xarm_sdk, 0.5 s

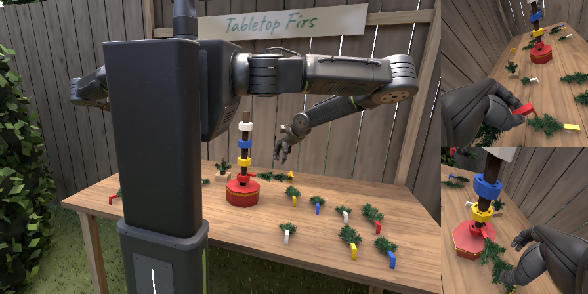R 388 -228 212, -15 15 -98, 86 51 -6, 45, tips 13 11 104, 20 68 105, 5 68 105, -8 34 55, -18 33 50. L 423 380 201, -28 -13 -95, -56 82 5, 7, tips 13 -26 105, 20 -45 106, 6 -47 105, -8 -36 47, -18 -35 43. Base. Camera -557 -317 541, 90 33 -29, 34 -94 0
right.set_servo_cartesian([387.8, -227.5, 212.3, -176.6, -11.8, 120.1])
right.set_gripper_position(476)
right.move_thumb(12.7, 10.7, 104.4)
right.move_index(19.7, 68.2, 105.4)
right.move_middle(5.2, 68.5, 104.8)
right.move_ring(-8.1, 33.9, 55.3)
right.move_little(-18.2, 33.3, 49.7)
left.set_servo_cartesian([423.4, 380.3, 201.0, 176.8, -18.0, -144.6])
left.set_gripper_position(74)
left.move_thumb(12.6, -26.2, 104.9)
left.move_index(20.4, -44.9, 106.3)
left.move_middle(5.9, -46.9, 105.2)
left.move_ring(-8.1, -36.0, 46.9)
left.move_little(-18.2, -34.8, 42.7)
base.move(0.0, 0.0, 0.0)

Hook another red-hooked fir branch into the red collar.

right.set_servo_cartesian([387.6, -228.0, 212.0, -176.7, -11.8, 120.1])
right.move_thumb(12.7, 10.7, 104.5)
right.move_index(20.3, 68.5, 105.1)
right.move_ring(-8.1, 34.0, 55.3)
right.move_little(-17.4, 32.6, 49.9)
left.set_servo_cartesian([423.3, 379.6, 201.4, 176.8, -18.0, -144.6])
left.set_gripper_position(0)
left.move_thumb(16.8, -44.3, 98.8)
left.move_index(17.9, -35.0, 102.6)
left.move_middle(5.0, -39.2, 101.3)
left.move_ring(-8.2, -36.1, 46.7)
left.move_little(-17.9, -34.9, 42.7)
base.move(-1.3, -69.8, -0.1)
